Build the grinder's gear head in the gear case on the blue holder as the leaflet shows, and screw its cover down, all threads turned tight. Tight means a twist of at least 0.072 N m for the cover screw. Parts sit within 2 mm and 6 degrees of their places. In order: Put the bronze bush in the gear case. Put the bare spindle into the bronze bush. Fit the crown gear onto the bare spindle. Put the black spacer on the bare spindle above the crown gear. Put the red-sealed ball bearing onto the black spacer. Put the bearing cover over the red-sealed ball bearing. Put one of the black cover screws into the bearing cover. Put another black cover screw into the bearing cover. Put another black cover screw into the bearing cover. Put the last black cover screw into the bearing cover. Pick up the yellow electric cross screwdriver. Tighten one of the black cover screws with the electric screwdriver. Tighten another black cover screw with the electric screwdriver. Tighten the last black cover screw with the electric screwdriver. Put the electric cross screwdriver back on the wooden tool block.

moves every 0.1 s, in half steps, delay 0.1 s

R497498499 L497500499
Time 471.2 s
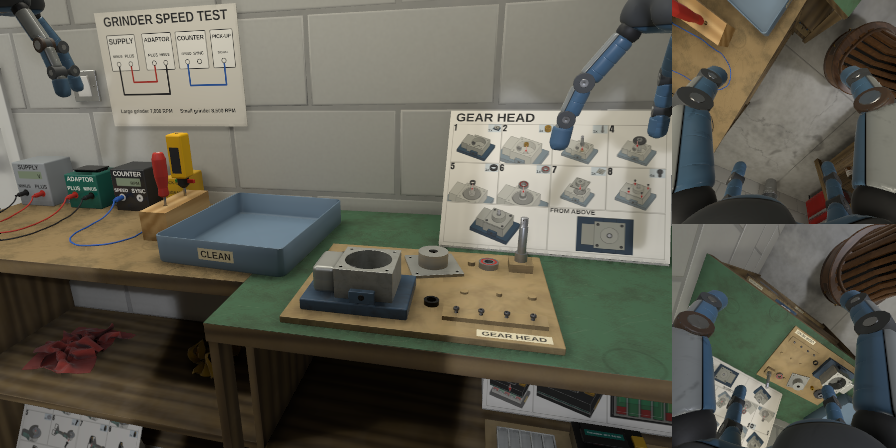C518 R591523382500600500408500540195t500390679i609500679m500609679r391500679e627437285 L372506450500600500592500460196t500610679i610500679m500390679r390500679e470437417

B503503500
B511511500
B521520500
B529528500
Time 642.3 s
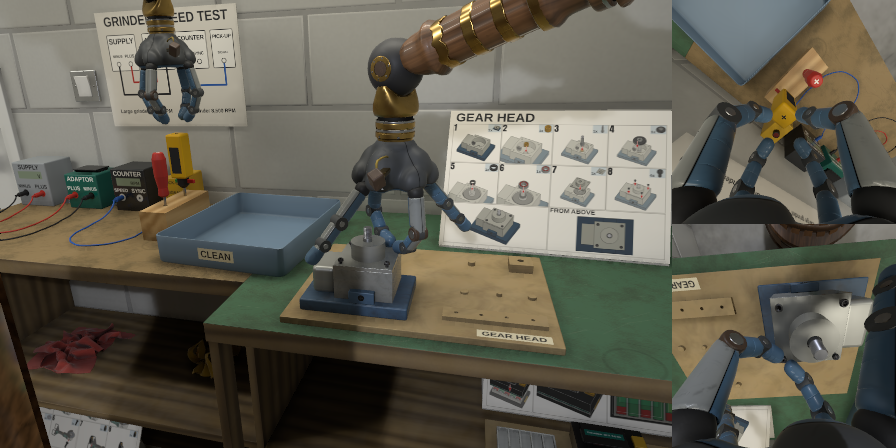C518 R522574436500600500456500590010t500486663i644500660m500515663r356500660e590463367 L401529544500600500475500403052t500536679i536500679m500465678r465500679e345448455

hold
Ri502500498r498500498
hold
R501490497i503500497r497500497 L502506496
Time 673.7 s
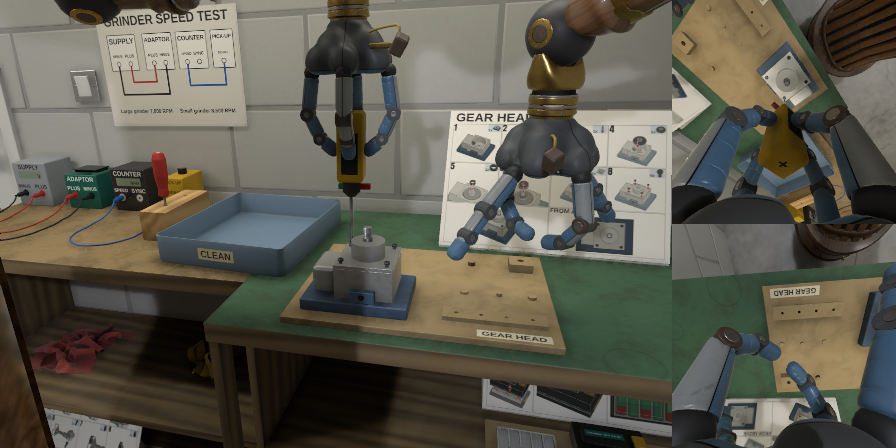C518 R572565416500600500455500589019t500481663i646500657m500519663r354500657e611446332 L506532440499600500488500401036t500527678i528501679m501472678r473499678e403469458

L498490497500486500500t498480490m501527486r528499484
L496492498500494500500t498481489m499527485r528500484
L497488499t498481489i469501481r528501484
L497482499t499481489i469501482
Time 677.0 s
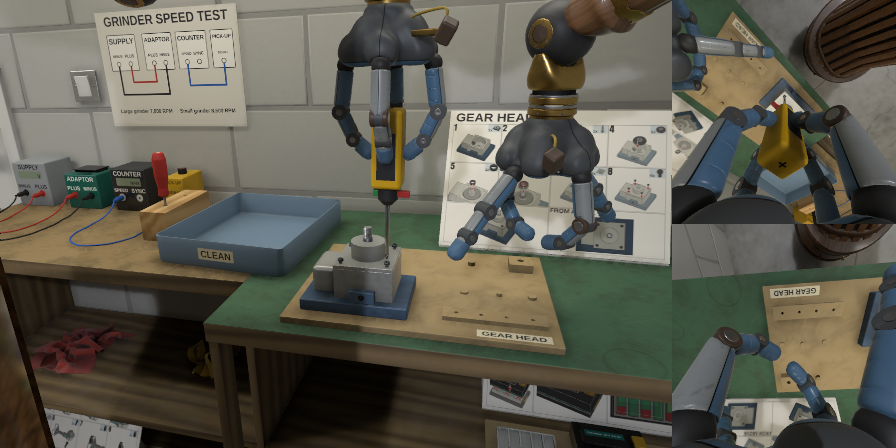C518 R572565416500600500455500589019t500481663i646500657m500519663r354500657e611446332 L518529419500600500476500403036t500527678i528500678m500472678r473500678e422464457

L497500499
L497500499
L496502498
L496502498
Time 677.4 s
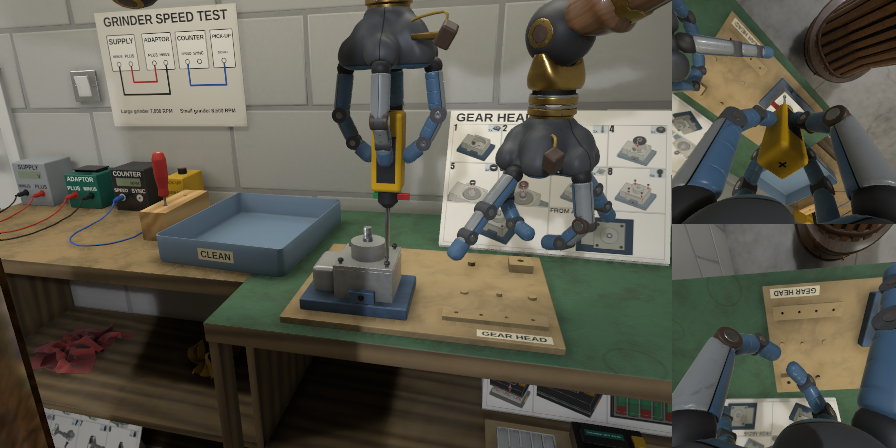C518 R572565416500600500455500589019t500481663i646500657m500519663r354500657e611446332 L518530419500600500476500403036t500527678i528500678m500472678r473500678e422464457

L497502499
L497502499
L497504499
hold
L496506498
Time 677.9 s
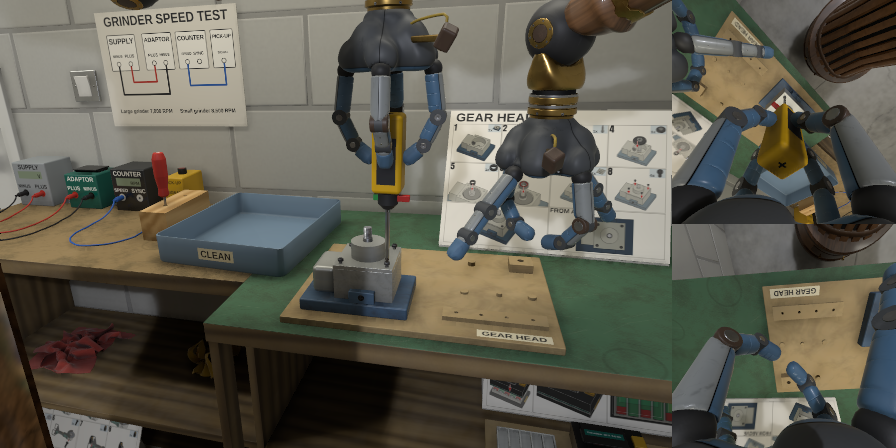C518 R572565416500600500455500589019t500481663i646500657m500519663r354500657e611446332 L519531419500600501476500403036t500527678i528500678m500472678r473500678e422465457

hold
hold
hold
hold
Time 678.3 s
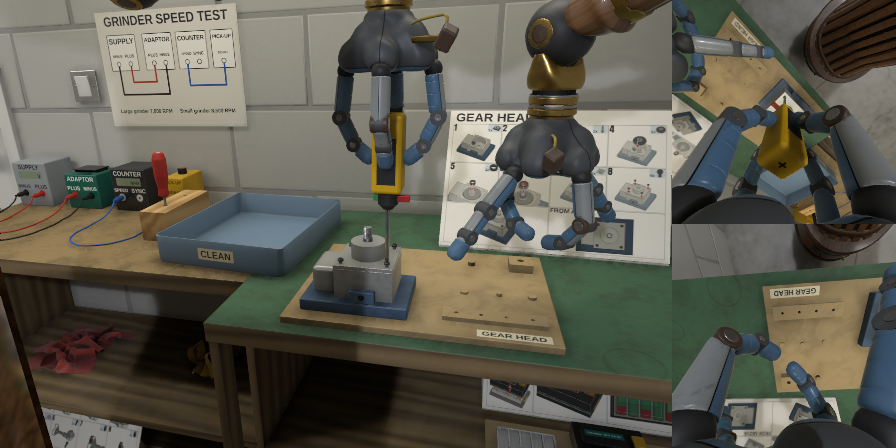C518 R572565416500600500455500589019t500481663i646500657m500519663r354500657e611446332 L519531419500600501476500403036t500527678i528500678m500472678r473500678e422465457

hold
hold
hold
hold
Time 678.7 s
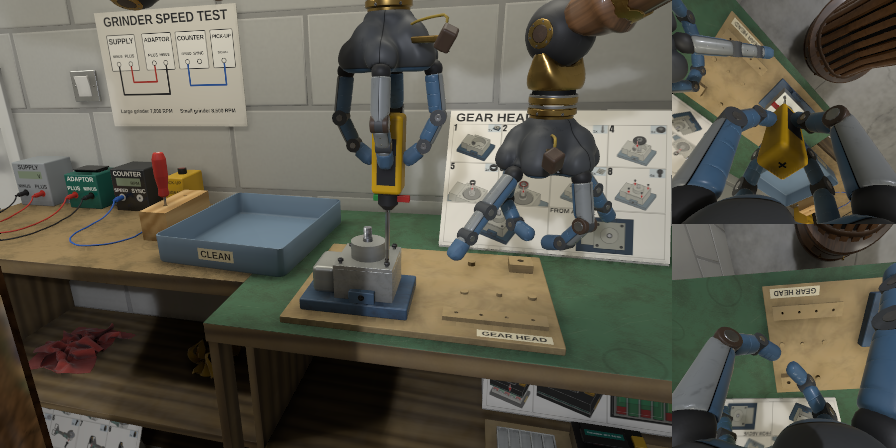C518 R572565416500600500455500589019t500481663i646500657m500519663r354500657e611446332 L519531419500600501476500403036t500527678i528500678m500472678r473500678e422465457

hold
hold
L497506499
hold
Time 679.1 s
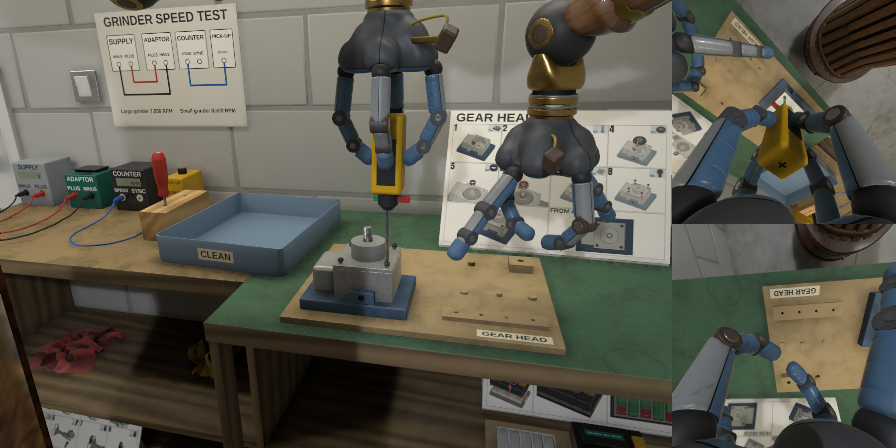C518 R572565416500600500455500589019t500481663i646500657m500519663r354500657e611446332 L519531419500600501476500403036t500527678i528500678m500472678r473500678e422465457

hold
hold
hold
hold
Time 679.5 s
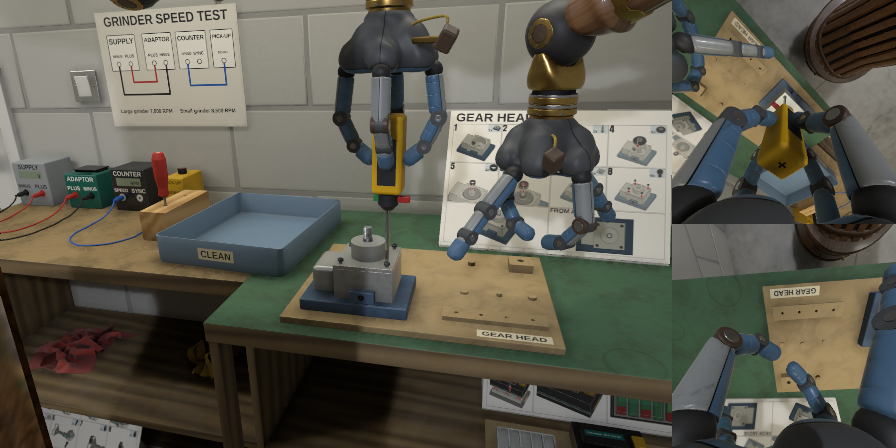C518 R572565416500600500455500589019t500481663i646500657m500519663r354500657e611446332 L519531419500600500476500403036t500527678i528500678m500472678r473500678e422465457

hold
Le500498500
hold
L494506499
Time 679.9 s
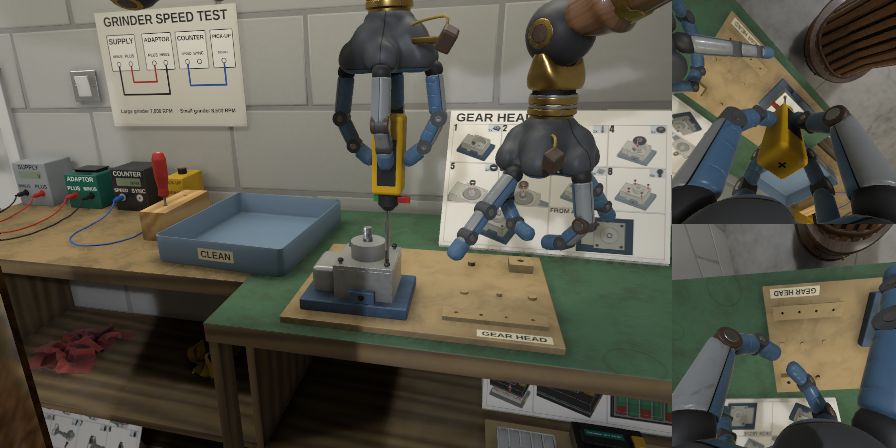C518 R572565416500600500455500589019t500481663i646500657m500519663r354500657e611446332 L519531419500600500476500403036t500527678i528500678m500472678r473500678e422465457

hold
hold
Lt499481490m498528484r528502484
hold
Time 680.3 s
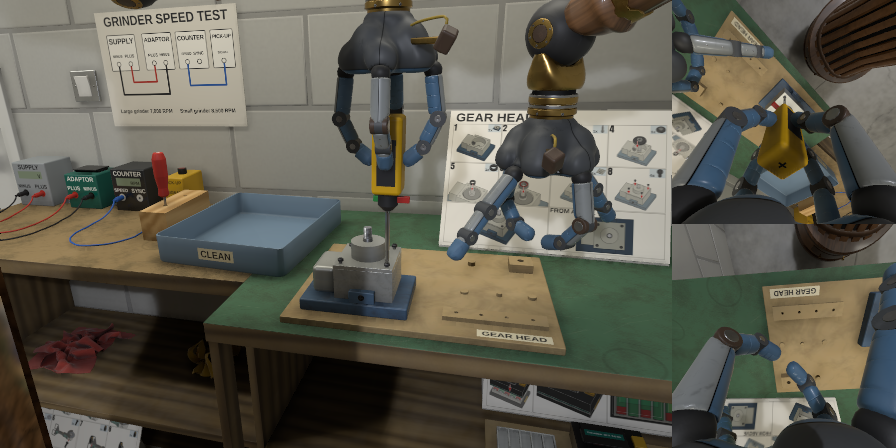C518 R572565416500600500455500589019t500481663i646500657m500519663r354500657e611446332 L518531419500600501476500403036t500527678i528500678m500472678r473500678e422464457

hold
hold
hold
hold
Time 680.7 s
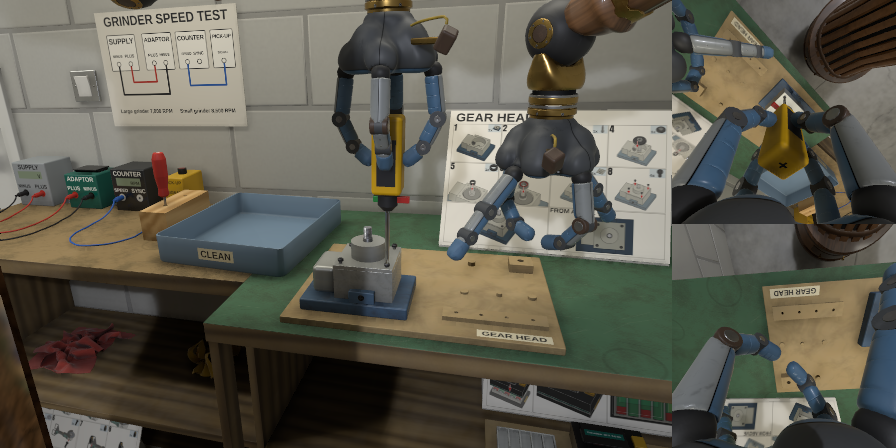C518 R572565416500600500455500589019t500481663i646500657m500519663r354500657e611446332 L518532419500600500476500403036t500527678i527499678m499472678r472500678e422465457

hold
hold
L497506499
hold
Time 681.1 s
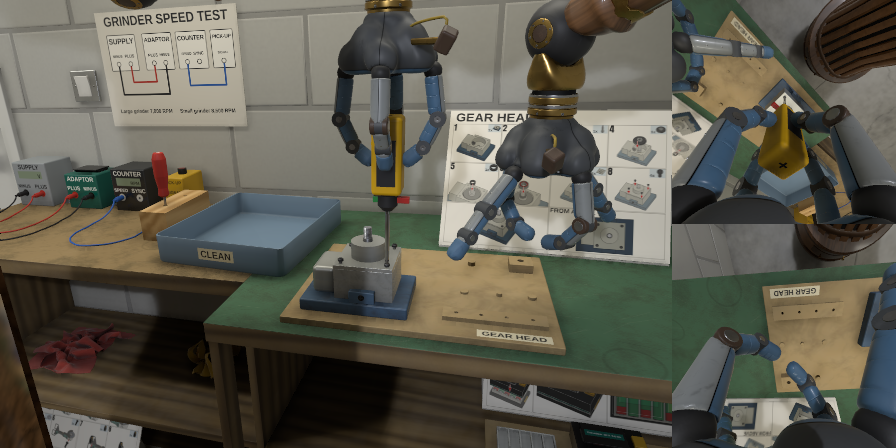C518 R572565416500600500455500589019t500481663i646500657m500519663r354500657e611446332 L518532419500600500476500403036t500527678i527499678m499472678r472500678e422465457

hold
hold
Lt499481490m500527485r529500484
hold
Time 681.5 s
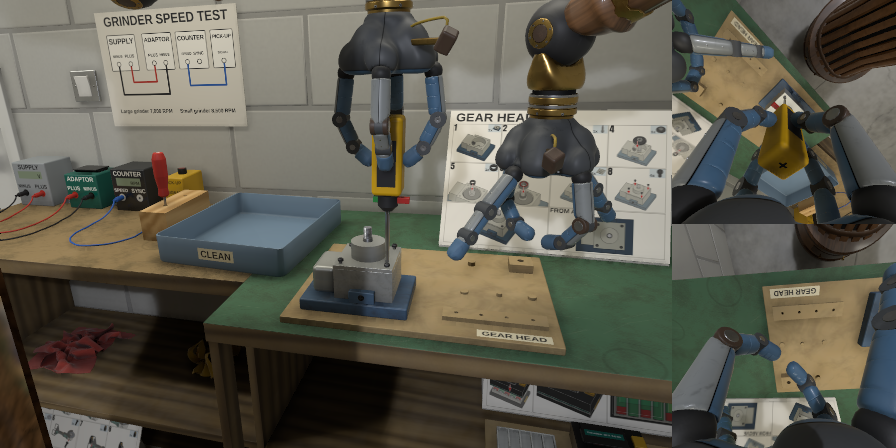C518 R572565416500600500455500589019t500481663i646500657m500519663r354500657e611446332 L519532419500600500476500403036t500527678i527499678m499472678r472500678e422465457

hold
hold
hold
hold
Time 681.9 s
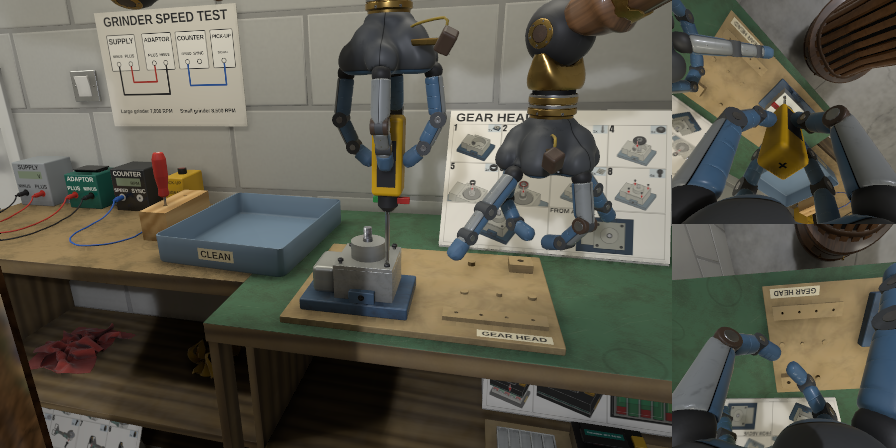C518 R572565416500600500455500589019t500481663i646500657m500519663r354500657e611446332 L519532419500600500476500403036t500527678i527499678m499472678r472500678e422465457

hold
hold
Lt499482490i470501482m500528485
hold
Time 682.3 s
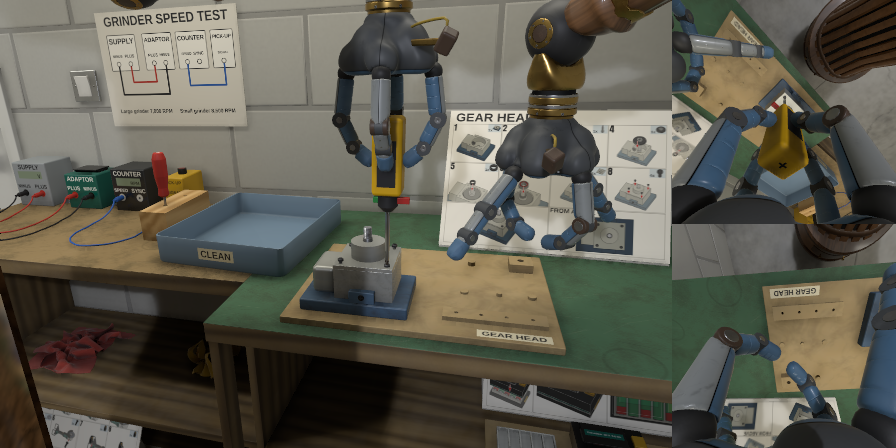C518 R572565416500600500455500589019t500481663i646500657m500519663r354500657e611446332 L519532419500600500476500403036t500527678i527499678m499472678r472500678e422465457

Lt499481490
Lt499481490
Lt499481490
L496504498t499482490
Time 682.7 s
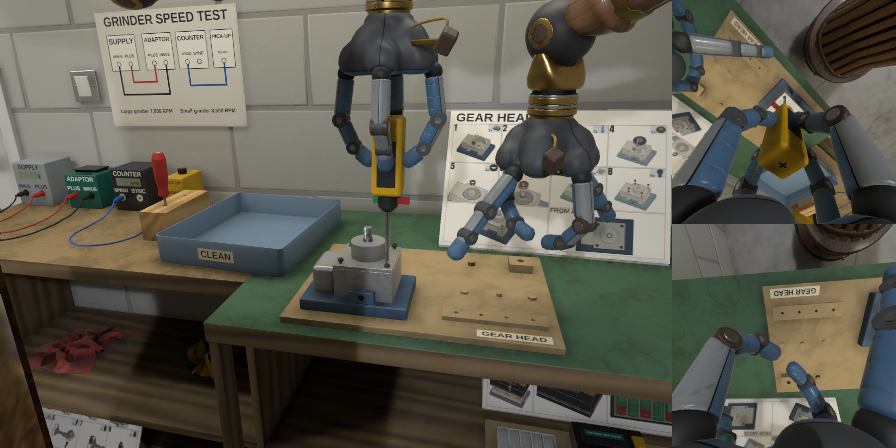C518 R572565416500600500455500589019t500481663i646500657m500519663r354500657e611446332 L519532419500600500476500403036t500527678i527500678m500472678r472500678e422465457

Lt499482490
Lt499482490m501528485
Lt499481490
Lt499481490
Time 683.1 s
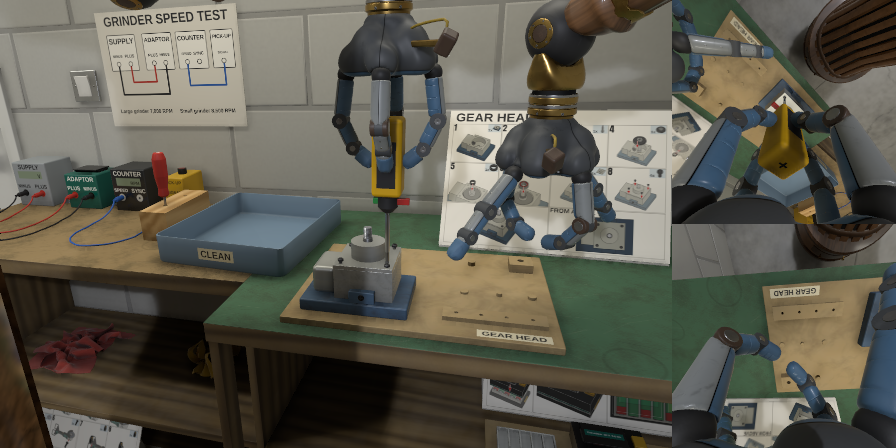C518 R572565416500600500455500589019t500481663i646500657m500519663r354500657e611446332 L519532419500600501476500403036t500527678i527500678m500472678r472500678e422465457

Lt499481490
Lt499482490
Lt499482490r529499483
Lt499481490i470502482
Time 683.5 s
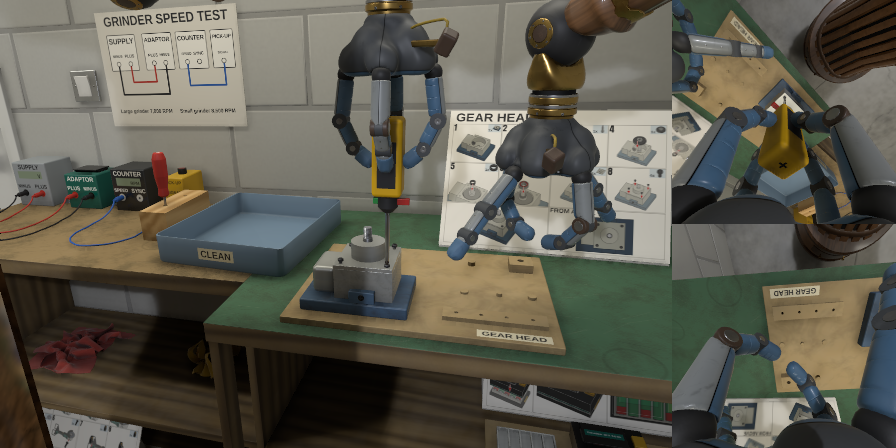C518 R572565416500600500455500589019t500481663i646500657m500519663r354500657e611446332 L519532419500600501476500403036t500527678i527499678m499472678r472501678e422465457

Lt499481490
Lt499481490
Lt499482490m503528484
Lt499482490m504528484r530497483
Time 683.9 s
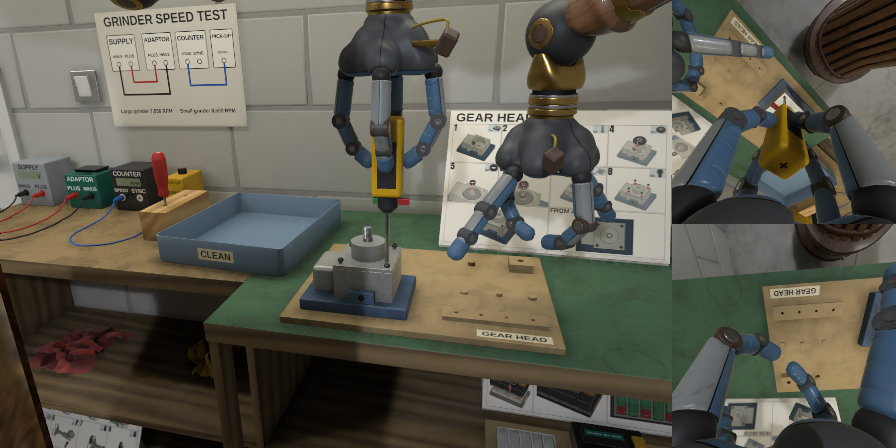C518 R572565416500600500455500589019t500481663i646500657m500519663r354500657e611446332 L519532418500600501477500403036t500527678i527498678m498472678r472502678e422465457

Lt498482490i471504483r530496483
Lt498481490m505527484
Lt498481490i472505483
Lt498482490m506528484r530495483
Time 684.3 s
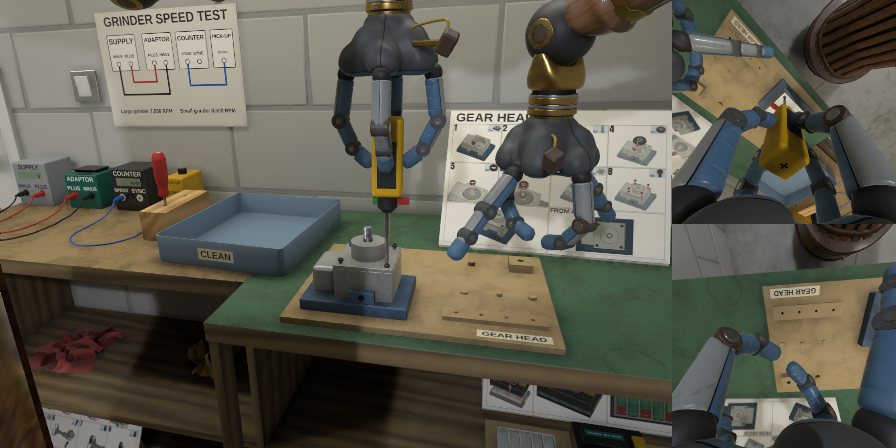C518 R572565416500600500455500589019t500481663i646500657m500519663r354500657e611446332 L519532419500600501477500403036t500527678i526498678m497472678r471502678e422465457

Lt498482490
L497500499t498482490i472506483
L497496499t498481490
L497494499500498500500t498481490m506527485r530494483
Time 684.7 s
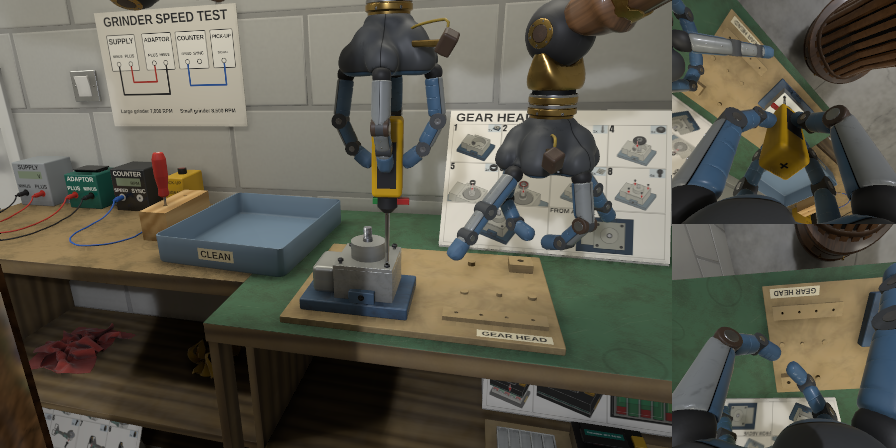C518 R572565416500600500455500589019t500481663i646500657m500519663r354500657e611446332 L519532419500600500477500403036t500527678i526499678m498472678r472502678e422465457

L497494499500486500500t498481490i471505483
L497492499499478498500t498481490
L496492498501478497500t498481490r530497483e499504498
L496490498502482499500t498481490i469502482m501528484r529498483e503498501
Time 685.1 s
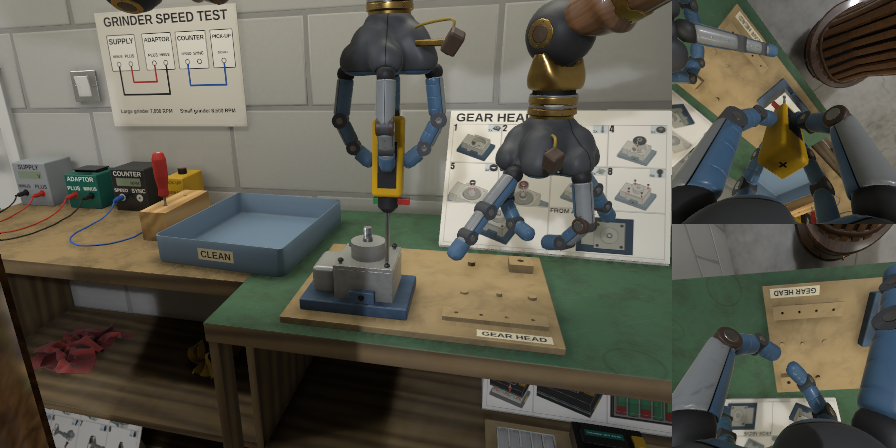C518 R572565416500600500455500589019t500481663i646500657m500519663r354500657e611446332 L519532419499600500487500401036t500527678i528501679m502472678r473499678e422467456

L496490498500488500500t498481490r528500483e504498500
L496492498t498481490i469500481m498528484
L497488499t498481490
L497480499t498481490r528501484
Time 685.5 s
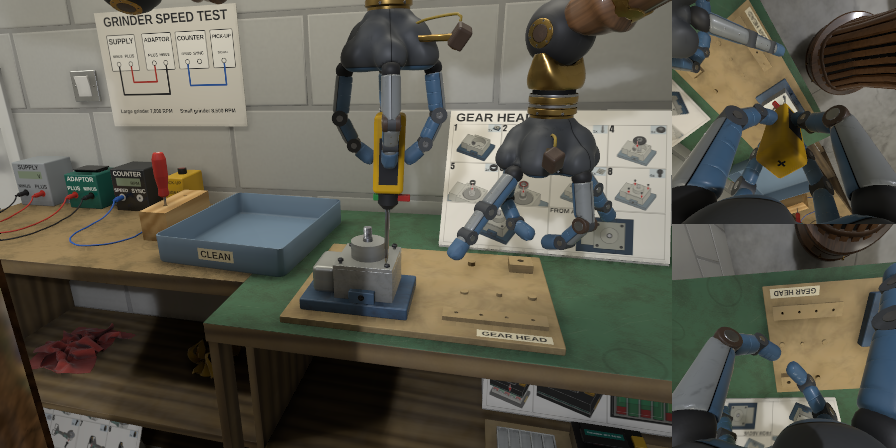C518 R572565416500600500455500589019t500481663i646500657m500519663r354500657e611446332 L518531419500600500497500400036t500527678i528502679m503472678r474498678e421466456

L497472499t498481490i469500481m498528484
L500470507500502500500t498481490
L503476524500508500500t499481490i469499482
L509484544500516500500t499481490m498527485r528501484
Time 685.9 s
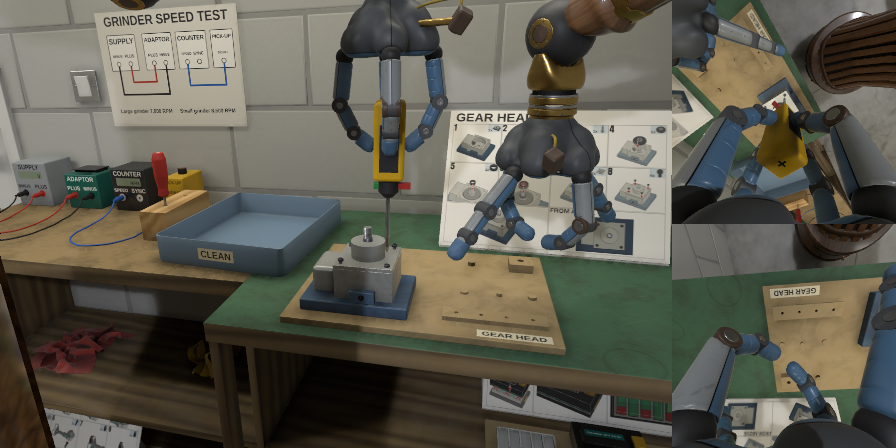C518 R572565416500600500455500589019t500481663i646500657m500519663r354500657e611446332 L519526419500600500496500400036t500527678i528502679m503472678r473498678e422464457

L515490561500522500500t499481490e502472511
L515494566500522500500t499481490m497528484e502470511
L512494554502518499500t499481490r528502483e503478508
L507494533502512499500t499481490i469499481e502488503
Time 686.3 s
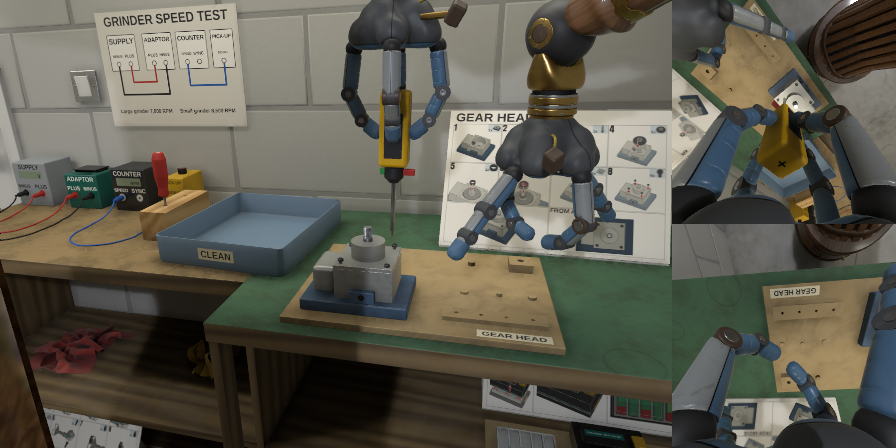C518 R572565416500600500455500589019t500481663i646500657m500519663r354500657e611446332 L522524432499600500481499402036t500527678i528501679m502472678r473499678e422459459

Lt499481490e503496501
L497496502t499481490
hold
hold
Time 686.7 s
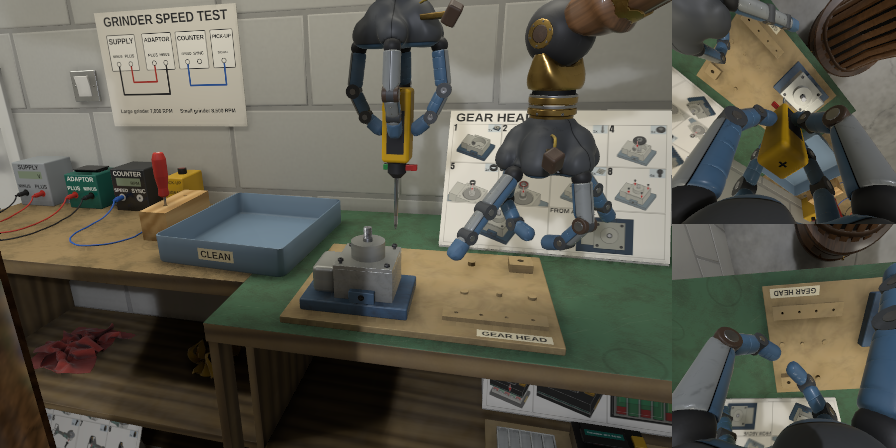C518 R572565416500600500455500589019t500481663i646500657m500519663r354500657e611446332 L523524436499600500476500403036t500527678i528501678m501472678r473500678e422458460

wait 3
Lt499481490i470499482
hold
L496496498
hold
L496498498
